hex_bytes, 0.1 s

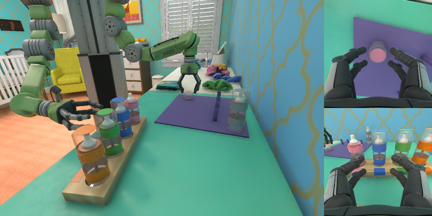R -246 227 471, 98 14 -14, -15 0 -99, 61, tips 19 -39 147, 18 39 147, -18 38 146, -18 -39 147. L 139 261 828, 0 100 0, 98 0 -21, 54, tips 19 35 147, 18 -35 147, -18 -35 147, -18 34 147. Base. Camera 322, -2 40 92, 100 5 0

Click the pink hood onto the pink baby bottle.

8008008008008008008398008008008008008008008008008008008007FE8028488077FB8059EF8007E080080082180080081E8008007E1800800800800
